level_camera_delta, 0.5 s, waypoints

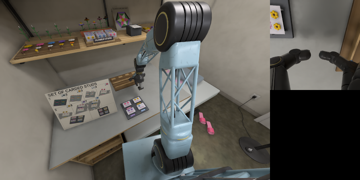R 30 645 660, -3 100 5, -45 -6 89, 19, tips 0 -22 157, 30 124 157, 0 20 160, -30 125 157. Base. Camera 1496, 0 72 69, 100 0 0

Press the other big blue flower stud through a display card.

R492513654501500500499t500499500i500500500m500500500r500500500 B500500500
